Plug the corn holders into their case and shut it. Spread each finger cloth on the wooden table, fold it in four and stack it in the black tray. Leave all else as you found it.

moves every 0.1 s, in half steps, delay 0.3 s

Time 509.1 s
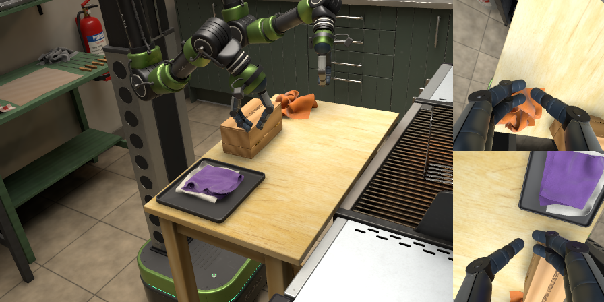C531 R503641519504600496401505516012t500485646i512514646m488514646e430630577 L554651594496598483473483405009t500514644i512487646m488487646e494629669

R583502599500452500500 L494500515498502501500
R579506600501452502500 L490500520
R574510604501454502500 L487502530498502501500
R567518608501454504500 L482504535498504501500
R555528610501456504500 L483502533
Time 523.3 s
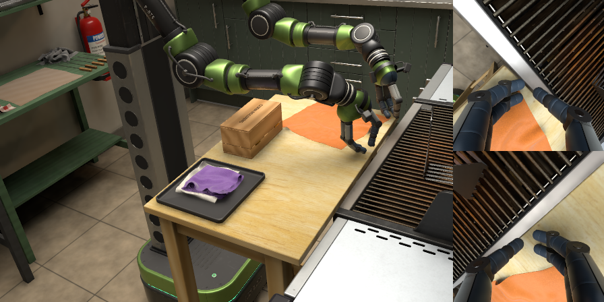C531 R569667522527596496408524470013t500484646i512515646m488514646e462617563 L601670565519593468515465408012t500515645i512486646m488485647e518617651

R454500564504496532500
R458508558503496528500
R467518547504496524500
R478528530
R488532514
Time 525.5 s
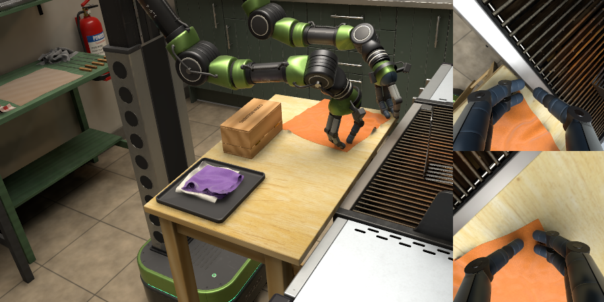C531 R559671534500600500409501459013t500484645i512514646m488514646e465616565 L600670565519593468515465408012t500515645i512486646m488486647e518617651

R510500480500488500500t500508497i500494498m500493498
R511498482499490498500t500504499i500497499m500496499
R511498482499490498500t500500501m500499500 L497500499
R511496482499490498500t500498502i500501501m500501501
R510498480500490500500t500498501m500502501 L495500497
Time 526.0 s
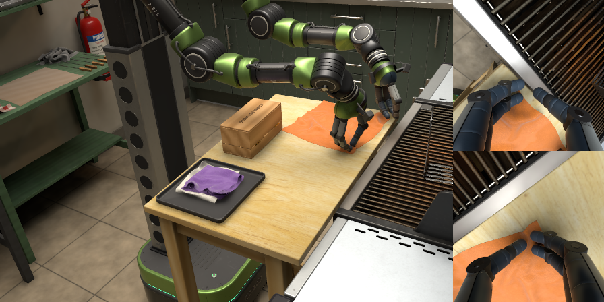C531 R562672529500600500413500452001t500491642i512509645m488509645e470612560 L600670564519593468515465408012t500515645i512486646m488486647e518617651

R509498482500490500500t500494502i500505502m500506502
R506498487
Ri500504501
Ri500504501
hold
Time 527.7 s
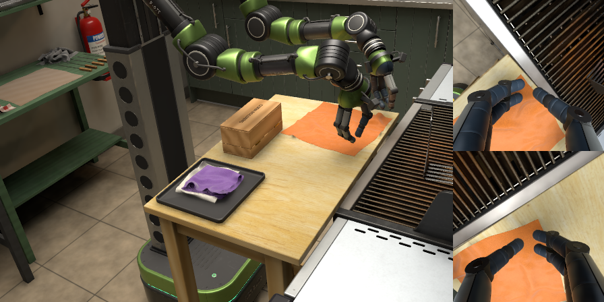C531 R563662527501600500413501450013t500485645i512515647m488515647e471610559 L596662566517594471519468407012t500515645i512486646m488485647e515619651

hold
hold
R497496503 L494496502
hold
L496496501
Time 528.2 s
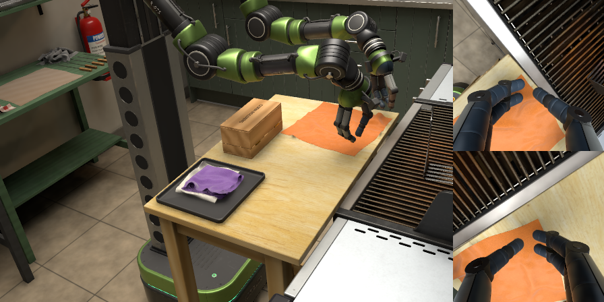C531 R563662527501600500413501450013t500485645i512515647m488515647e471610559 L596662566517594472519469407012t500515645i512486646m488485647e515619651

hold
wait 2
R482490521500516500500t500491500i500509500m500508500 L477490514506496504500t500509500i500491500m500492500
R466482538500532500500t500484500i500515500m500515500 L458484524514490510500t500516500i500484500m500485500
R454478551500544500500t500486500i500514500m500514500 L441478532520488515500
R451474556500548500500 L436474536522486516500
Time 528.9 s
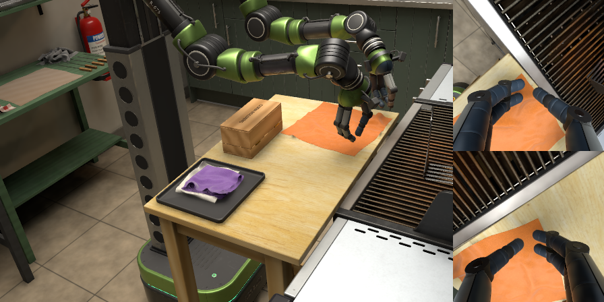C531 R563662527501600500413501450013t500485645i512515647m488515647e471610559 L596661566517594472519469407012t500515645i512486646m488485647e515619652

R451474556500550500500 L434476536522486516500
R453476555500550500500 L438476535522484516500
R456476552500546500500 L441478532522486516500
R457478548501544502500 L445480531520486515500
R463482540501536502500 L454482526516490511500
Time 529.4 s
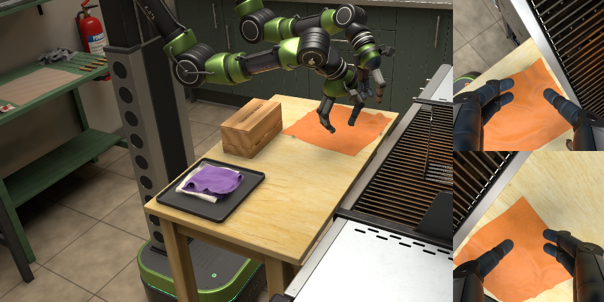C531 R555658536501600500403501476043t500469645i512530647m488529647e461619568 L585657572510598484529482406043t500531645i512471646m488471647e510621653

R473486532501528502500 L463486521514492510500
R483490518
L489494506
hold
L498498501
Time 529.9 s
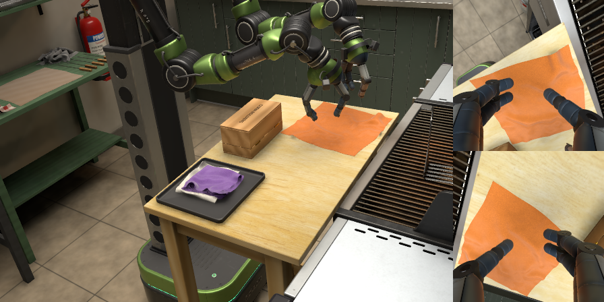C531 R547654545500600500400500506044t500469645i512530647m488530647e452624575 L575654578502600498538497407044t500531645i512470646m488470647e507623653

hold
hold
hold
hold
R499500503 L498500501
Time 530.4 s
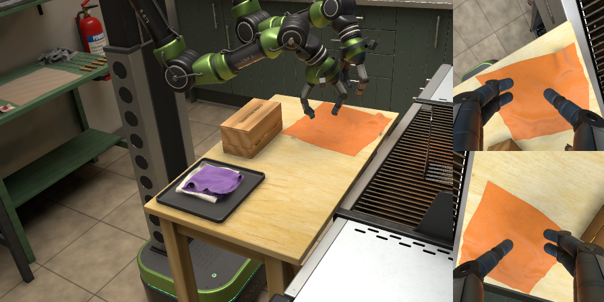C531 R546653546500600500400500509044t500469645i512530647m488530647e452625575 L573653579500600500539500408044t500531645i512470646m488470647e507622653

hold
hold
R498500501
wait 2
R496510499500502500500 L501506502
R494524500500504500500 L500516500500498500500
R489544497499506498500 L502530499500496500500
R487560498499508498500 L504542499499494498500
R484568497499508498500 L504554499499492498500
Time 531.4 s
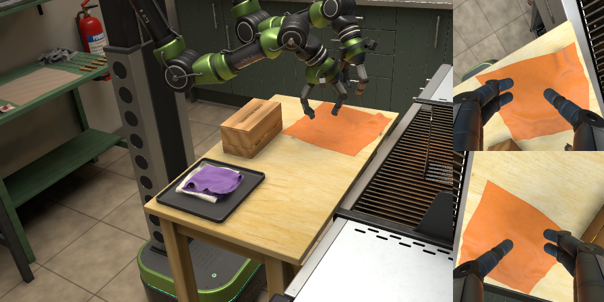C531 R546654546500600500400500509044t500469645i512530647m488530647e451625575 L574654579500600500539500408044t500531645i512470646m488470647e507622653

R487568498500508500500 L501558497
R489556499 L499552498500494500500
R494544500 L500540500
R496526501
hold
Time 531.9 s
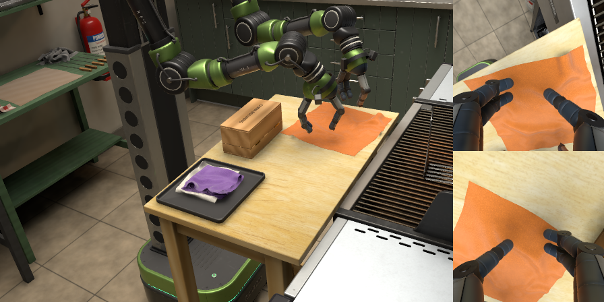C531 R544665545500600500401500514044t500469645i512530647m488530647e447626577 L575663578500600500542500409044t500531645i512470646m488470647e506623654

hold
L498500501
R498500501
hold
hold
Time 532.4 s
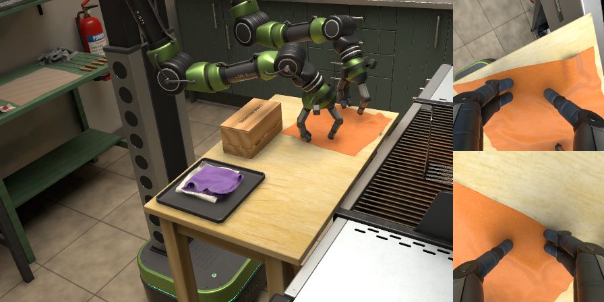C531 R544671545500600500401500515044t500469645i512530647m488530647e445627577 L575668578500600500544500410044t500531645i512470646m488470647e505623654

Rt500504500i500496500m500496500
Rt500505500i500495500m500495500
Rm500495500
Rt500505500i500495500m500495500
Rt500505500i500495500m500495500
Rt500505500m500495500
Rt500505500i500496500m500495500
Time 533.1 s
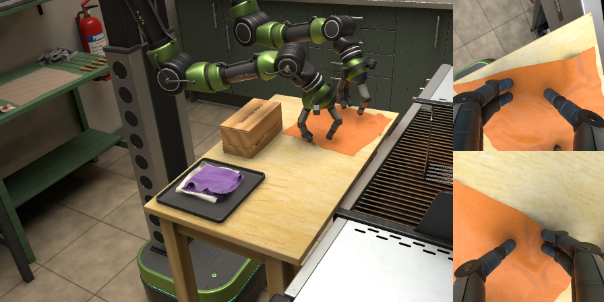C531 R544671545500600500401500515035t500473645i512526646m488525647e446627577 L575668578500600500544500410044t500531645i512470646m488470647e505623654

Rt500505500i500496500m500495500
Rt500505500i500496500m500495500
Rt500505500i500496500m500495500
Rt500505500i500496500m500495500
Rt500505500i500496500m500495500
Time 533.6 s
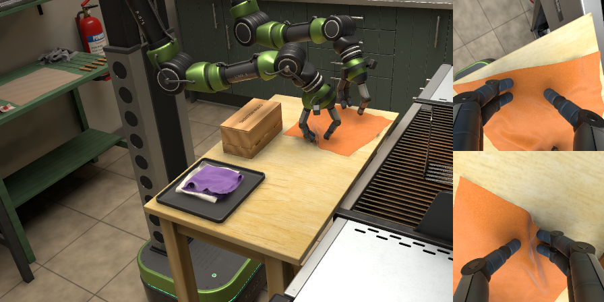C531 R544671545500600500401500515019t500482645i512519646m488517647e445627577 L575668578500600500544500410044t500531645i512470646m488470647e505623654

Rt500505500i500496500m500495500
Rt500505500i500496500m500495500
Rt500505500i500496500m500495500
Rt500505500i500496500m500495500
Rt500505500i500496500m500495500
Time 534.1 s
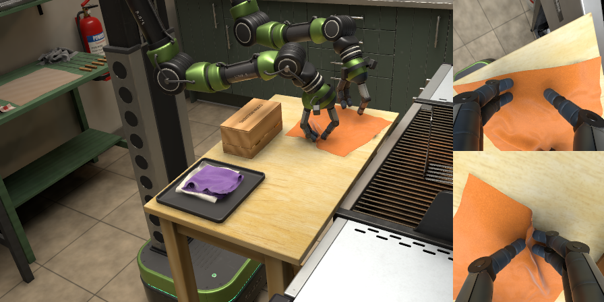C531 R544671545500600500401500515007t500488645i512514646m488511647e445627577 L575668578500600500544500410044t500531645i512470646m488470647e505623654

Rt500505500i500496500m500494500
Rt500505500i500495500m500494500
Rt500501499i500495500m500494499
Rt500501499i500494500m500498499
Ri500493499
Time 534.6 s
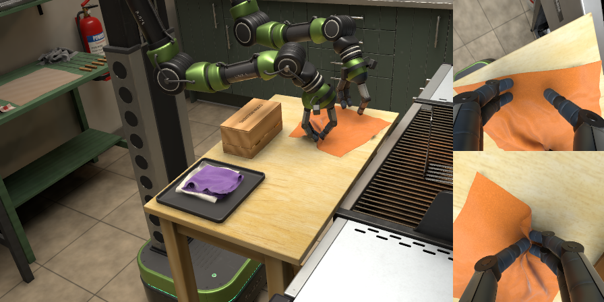C531 R544671545500600500401500515000t500493647i512509647m488506648e446627577 L575668578500600500544500410044t500531645i512470646m488470647e505623654

Ri500495499m500497499
Rt500509496i500494497m500492497
Rt500514493i500490495m500487494
Rt500519490i500487493m500484492
hold
Rt500518491
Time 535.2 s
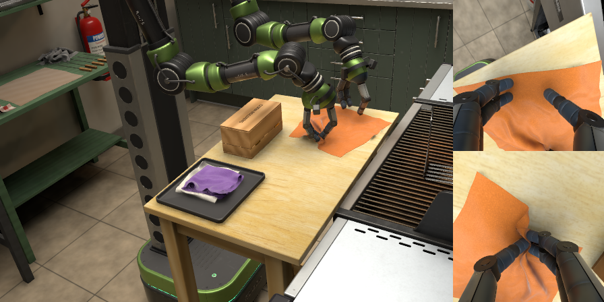C531 R544671545500600500401500515000t500492646i512505647m488505648e446627577 L575668578500600500544500410044t500531645i512470646m488470647e505623654

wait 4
L498500501
L498502501
L498504501
L499506503
L499506503
L499508503
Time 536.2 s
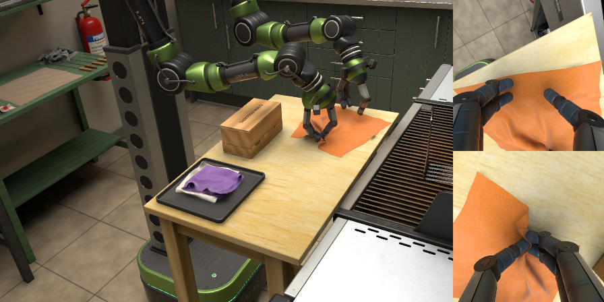C531 R544671545500600500401500515000t500493646i512505647m488504647e446627577 L575668578500600500544500410044t500531645i512470646m488470647e505623654

L498508501
L498508501
L498506501
L498506501
L498504501
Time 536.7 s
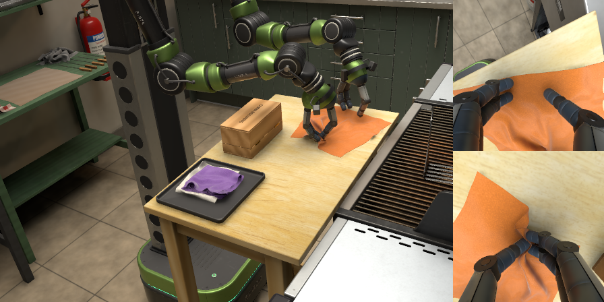C531 R544671545500600500401500515000t500493646i512505647m488504647e445627577 L575670578500600500544500410044t500531645i512470646m488470647e505623654

hold
L498502501
hold
hold
Lt500496500i500504500m500504500
Lm500505500
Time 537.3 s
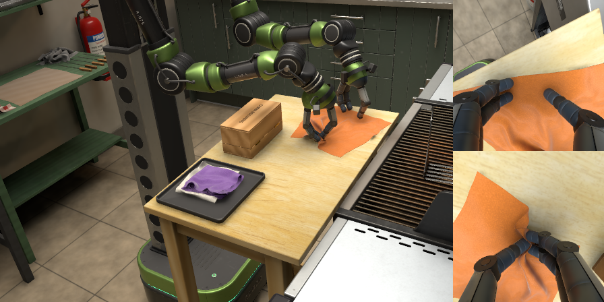C531 R544671545500600500401500515000t500493646i512505647m488504647e445627577 L575671578500600500544500410044t500531645i512470646m488470646e505623654

Lt500496500i500504500
Lt500496500i500504500m500505500
Lt500496500i500504500m500504500
Lt500496500i500504500m500504500
Lt500496500i500504500m500504500
Lt500496500i500504500m500504500
Lt500496500i500504500m500504500
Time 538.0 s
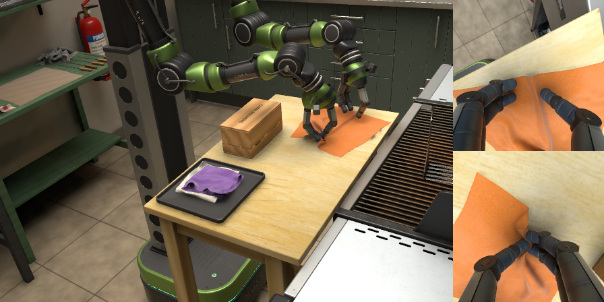C531 R544671545500600500401500515000t500493646i512505647m488504647e446627577 L575671578500600500544500410031t500525645i512476646m488476646e505623654

Lt500496500i500504500m500504500
Lt500496500i500504500m500504500
Lt500496500i500504500m500504500
Lt500496500i500504500m500504500
Lt500496500m500504500
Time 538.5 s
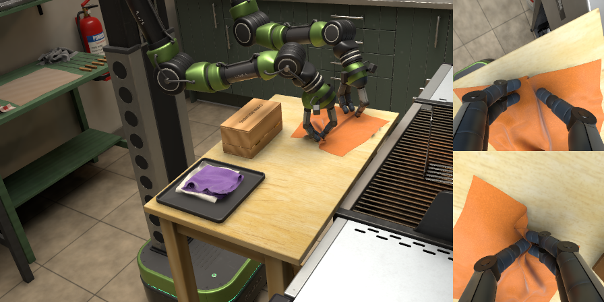C531 R544671545500600500401500515000t500493646i512505647m488504647e446627577 L575671578500600500544500410021t500520645i512481646m488481646e505623654

Lt500496500i500504500m500504500
Lt500496500m500504500
Lt500496500i500504500m500504500
Lt500496500i500504500m500504500
Lt500496500m500504500
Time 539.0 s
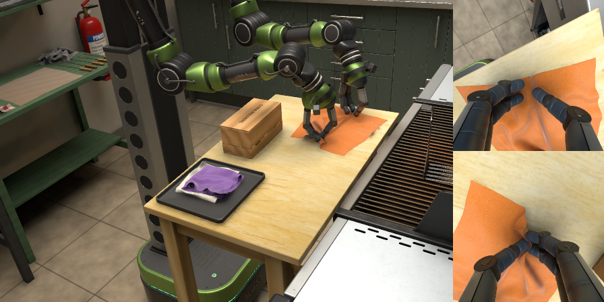C531 R544671545500600500401500515000t500493646i512505647m488504647e446627577 L575671578500600500544500410010t500514645i512486646m488487646e505623654

Lt500496500i500504500m500504500
Lt500496500i500504500m500504500
Lt500496500i500504500m500505500
Lt500495500i500504500m500505500
Lt500499500i500505500m500505500
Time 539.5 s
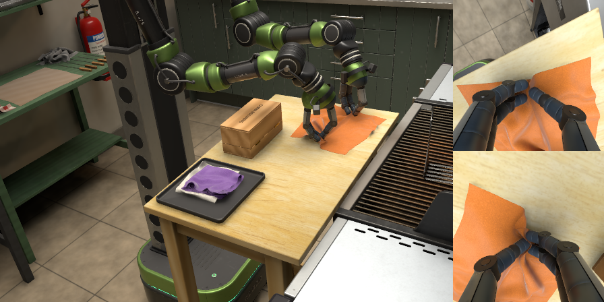C531 R544671545500600500401500515000t500493646i512505647m488504647e446627577 L575671578500600500544500410000t500509645i512491646m488492646e505623654

L499502503500500500500i500506500m500506500
Lt500497499i500502499m500503499
Lt500490496i500506497m500506497
L499504503t500484492i500510494m500511494
Lt500480490i500514493m500514493
hold
Li500513494
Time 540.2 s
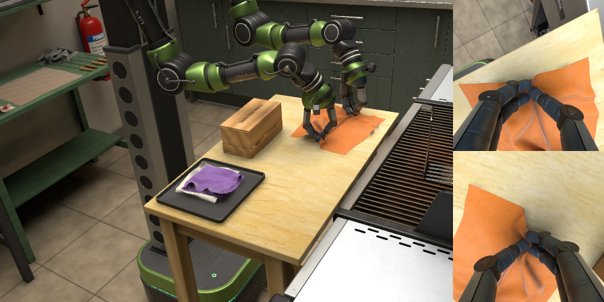C531 R544671545500600500401500515000t500493646i512505647m488504647e446627577 L575671578500600499544499410000t500508646i512495647m488495647e505623654

Lt500482491
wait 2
R502488499 L501490502
R503474497 L500476500500498500500
R507462496499498498500 L502464499
R505460496 L499460498
R504470499 L498470501500498500500
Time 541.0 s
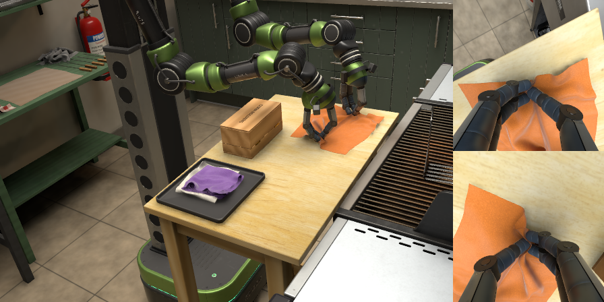C531 R544671545500600500401500515000t500493646i512505647m488504647e446627577 L575671578500600499544499410000t500507646i512495647m488496647e505623654

R500484500
L498494501
hold
hold
hold
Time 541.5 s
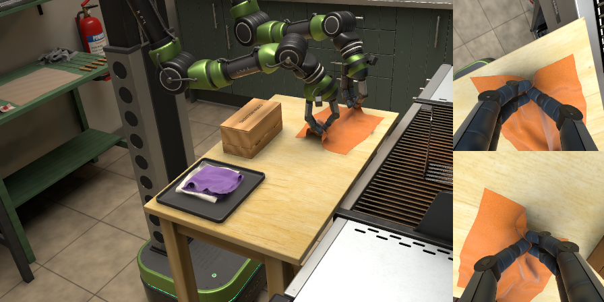C531 R545665544501600500401501514000t500493646i512505647m488504647e447626577 L575665577500600499545499411000t500507646i512495647m488496647e506623654

R503486497 L500486500
R508470493 L503472497500498500500
R517446486498498501500 L508448493
R525426479 L511428490500496500500
R537410471501498502500 L520410485502496499500
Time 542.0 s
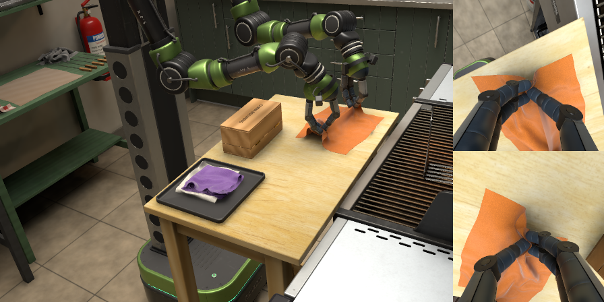C531 R546663544501600500401501514000t500493646i512505647m488504647e448626576 L575663577500600499545499411000t500507646i512495647m488496647e506623653

R545404464501498502500 L527402479502494499500
R553418457501496502500 L537414471
R559436455 L542434467501496502500
R554458459 L539458470501496502500
R543470469499498498500 L531472479
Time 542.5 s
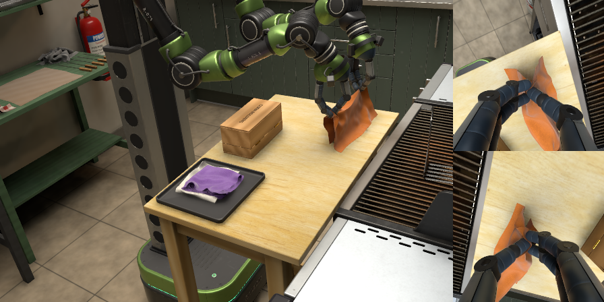C531 R552648539500600500401500513000t500493646i512505647m488504647e457622572 L579648574501600500548500412000t500507646i512495647m488496647e511620648

R523482482 L517484488
hold
L498496501499500498500
hold
hold
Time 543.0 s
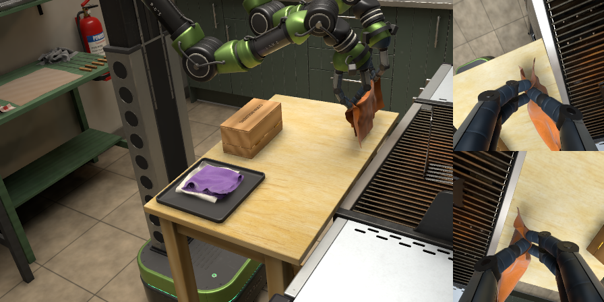C531 R562641531500600500401500511000t500493646i512505647m488504647e469614566 L586641569499600500550501413000t500507646i512495647m488496647e518613641

hold
hold
hold
hold
hold
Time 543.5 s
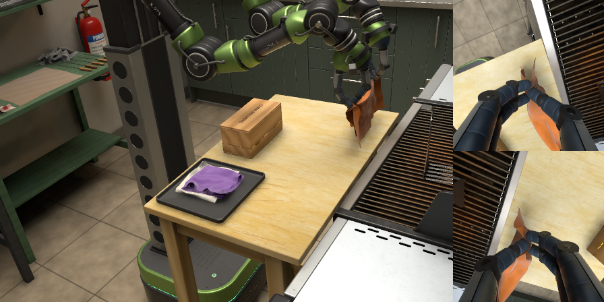C531 R562640531500600500401500511000t500493646i512505647m488504647e469614566 L586641569500600500550500413000t500507646i512495647m488496647e518613641

hold
hold
hold
hold
hold
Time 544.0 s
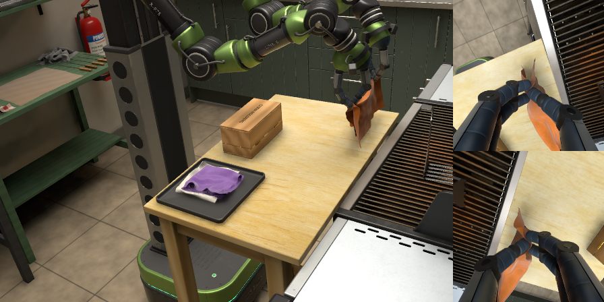C531 R562640531500600500401500511000t500493646i512505647m488504647e469614566 L586641569500600500550500413000t500507646i512495647m488496647e518613641

hold
hold
hold
hold
hold
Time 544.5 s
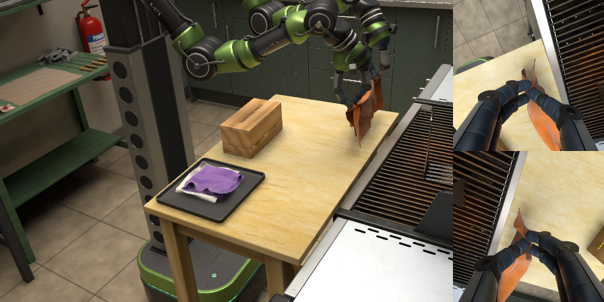C531 R562640531500600500401500511000t500493646i512505647m488504647e469614566 L586641569500600500550500413000t500507646i512495647m488496647e518613641

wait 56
R499498503494500502500 L498498501499500498500
R499498503487502504500 L498498501501500496500
R499500504477504507500 L499498503503498491500
R499502504470508510500 L497500503504498486500
R497502505463508510500 L496500501504498486500
R497500505461508511500 L496500501503498484500
R497500503467506509500 L499500503504500486500
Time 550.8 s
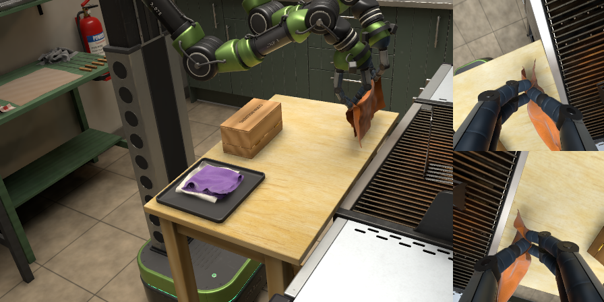C531 R562641531498600494401499512000t500493646i512505647m488504647e470614567 L586641569502600501550500413000t500506646i512495647m488496647e518613641

R499498503475506506500 L496500501503500491500
hold
R498498501492502502500
hold
hold
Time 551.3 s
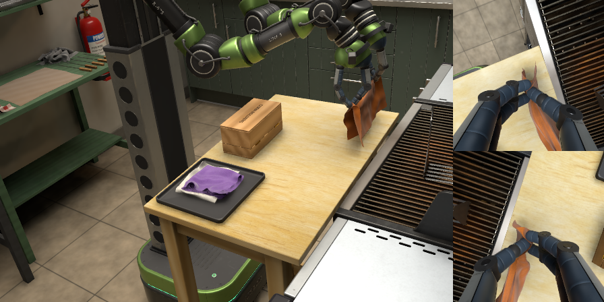C531 R562641531491595471402496518000t500493646i512504647m488504647e470615573 L586641569512599504550497414000t500506646i512495647m488496647e515615642

L499498503
hold
hold
hold
hold
hold
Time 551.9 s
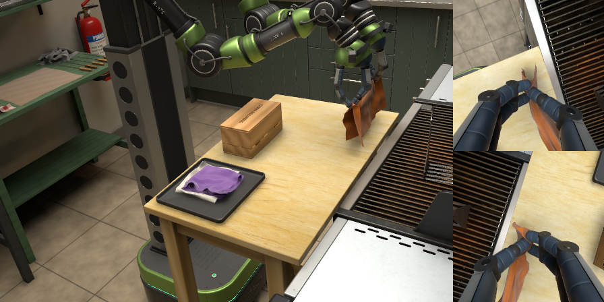C531 R562641531489594468402495519000t500493646i512504647m488504647e471615573 L586641569513599504550497414000t500506646i512495647m488496647e514615642

hold
R495506504498498494500 L494506502498500494500
R490516508495496491500 L489516506494500489500
R479532513492492484500 L479532513490502482500
R466546519491488480500 L467546521485502480500
R449562531493486477500 L450562533485502480500
R433572541493488479500 L434574543486502482500
R423580548494488481500 L424582550486502483500
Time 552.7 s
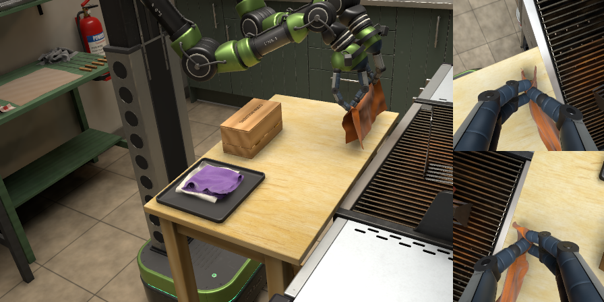C531 R560644532496594465401501516000t500493646i512504647m488504647e467617575 L585644570519598500550491414000t500506646i512495647m488496647e511618645

R419580550496490482500 L421582553486502483500
R423576548498490482500 L424576550489502487500
R430566544501490483500 L431568546490502489500
R442550536504492486500 L445552537491502492500
R456534527505494490500 L459536528
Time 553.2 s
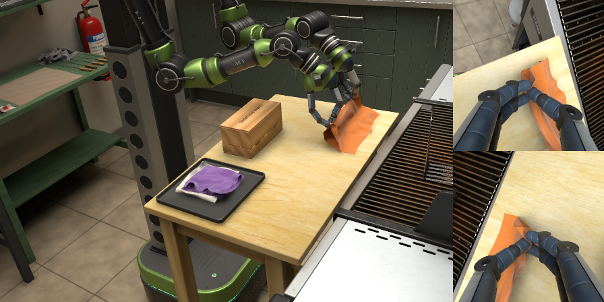C531 R545661542514591462402517506000t500493646i512505647m488504647e437629583 L570662580532594489546474415000t500506646i512495647m488496647e490629667

R474518517 L474518517
R487508506 L486508509
hold
R498500501
hold
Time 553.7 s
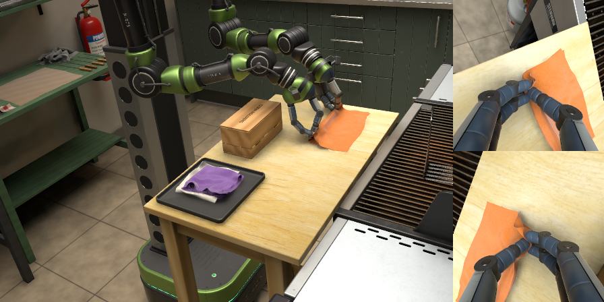C531 R537668547522591464403524503000t500494646i512505647m488504647e425631586 L562669585535592485544470416000t500506646i512495647m488496647e482631676

hold
R497498503t500514493i500490495m500488494 Lt500485492i500510494m500511494
R497498503501500502500t500502497i500501498m500500497 L495498504t500498497i500500498m500500498
R495496504503500501500t500488499i500513500m500513499 L495496504501500502500t500512499i500487499m500487499
R495496504503500501500t500483500i500517500m500517499 L493496504t500517500i500484500m500483499
R494496502503502501500t500484501i500516501m500516501 Lt500516501i500484501m500484500
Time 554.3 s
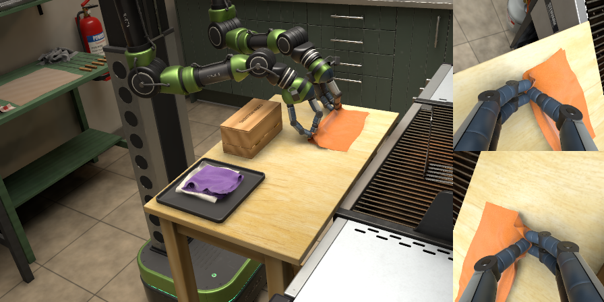C531 R537669547522591465403524503000t500493646i512505647m488505647e424631586 L562669585535592485544470416000t500506645i512495647m488495647e482631676

R494496502503502503500t500492501i500508501m500509501 L493496504501500502500t500508501i500492501m500491501
R495496504i500503500
R495496504m500501500 L493496504501500502500
R493496504503500501500
L493496504501500502500
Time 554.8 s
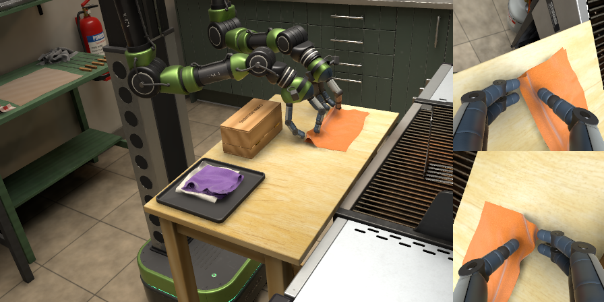C531 R536668548520592466403523504028t500477645i512522647m488522647e424631586 L561668586534593486545471416027t500523645i512478647m488478646e481631677

R495496504503500501500
R495494504503500503500 L493494504503500503500
R495486504506500504500 L496488506504500505500
R492478502509498508500 L494478506505502509500
R492464502514498512500 L492464509506506513500
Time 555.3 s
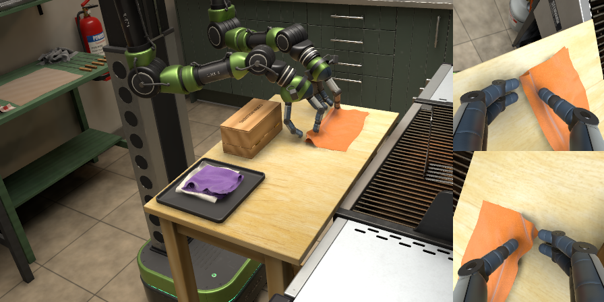C531 R536668548519593468402522504028t500476646i512522646m488522647e424631586 L560668586533593486545471415028t500523646i512478647m488478647e481631677

R490454503520496517500 L491454511508508516500
R490452503520496517500 L493454511508508516500
R492460502517496513500 L495462510507508515500
R493476504509498510500 L496476506
hold
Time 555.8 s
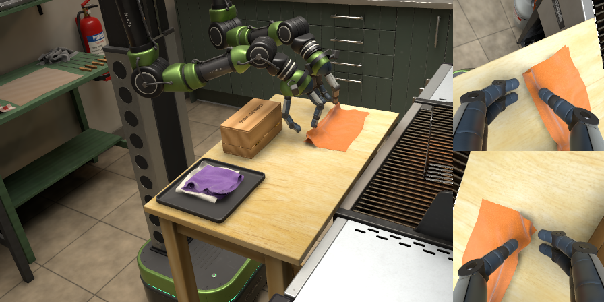C531 R534663549513596475401515505029t500477646i512522646m488522647e428630585 L559663588526596489545478413028t500523646i512478647m488478647e483631675

R496496501
hold
R498498501
hold
hold
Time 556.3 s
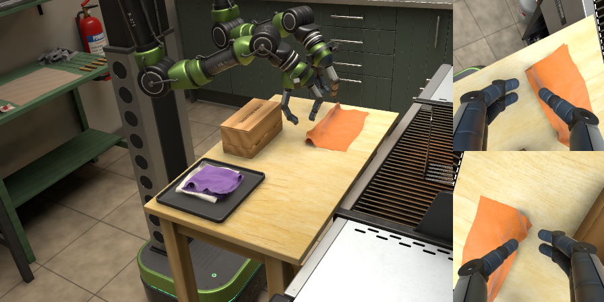C531 R533658550507598482400508504029t500477646i512522646m488522647e432630583 L558659589520598491543483411028t500523646i512478647m488478647e485630673

hold
hold
L499500503
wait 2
R505498503502494499500t500492500i500508500m500508500 L501496504501500502500
R510498505503486501500t500491500i500509500m500509500 L502492508
R520498508503476503500t500493500 L504488511
R527498510504468505500 L504486518501502502500
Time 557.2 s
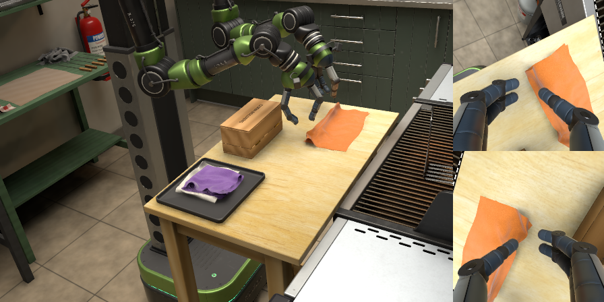C531 R533658550507598482400508504029t500476646i512522646m488523647e432630583 L558659589520598491543483411028t500523646i512478647m488478647e485630673

R533498512504460505500 L505484522
R536498513506456506500 L504482524501504504500
R539498515506454506500 L506480525
R539498515506452506500 L506478525501504504500
R539498515506452506500 L506478525
